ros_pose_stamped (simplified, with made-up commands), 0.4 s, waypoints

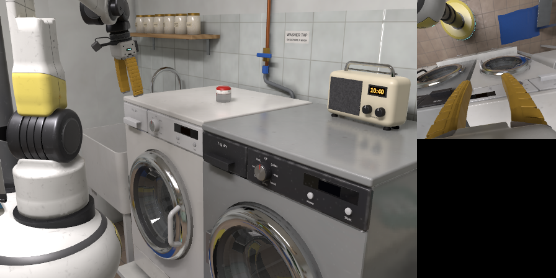R 384 296 1241, 16 0 -99, 0 100 0, 71. Camera -195 -900 1459, 57 77 -28, 80 -60 0
pose: {position: {x: 0.3841, y: 0.2957, z: 1.2414}, orientation: {x: 0.000, y: 0.997, z: 0.000, w: 0.079}}
gripper: {position: 0.0713}

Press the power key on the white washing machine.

pose: {position: {x: 0.4481, y: 0.2979, z: 1.1814}, orientation: {x: -0.003, y: 0.973, z: 0.004, w: 0.232}}
gripper: {position: 0.0314}
